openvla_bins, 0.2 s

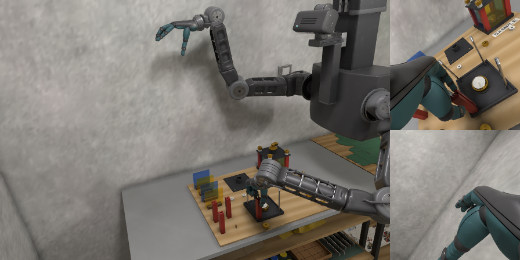R -100 -350 1145, -49 84 22, -84 -39 -38, 96, tips 15 -12 123, 21 106 124, 4 106 125, -13 107 122. L 255 282 1109, 10 91 40, 29 36 -89, 19, tips 15 -23 124, 15 -71 125, 6 -44 74, -10 -41 66. Base. Camera 830, -10 -91 -39

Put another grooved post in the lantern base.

128 128 128 128 128 128 255 128 128 128 128 128 128 128 128 128 128 128 128 128 126 127 128 128 128 49 128 128 128 128 128 128 128 128 128 128 128 128 128 128 128
